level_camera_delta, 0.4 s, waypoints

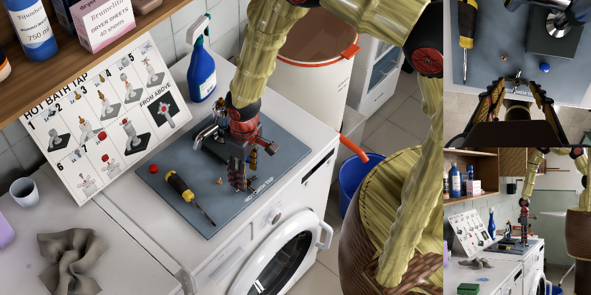R 8 1233 850, 1 100 -1, 55 0 84, 60. Camera 1296, -4 79 61, 100 5 0

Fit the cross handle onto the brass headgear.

R500503499500500501500
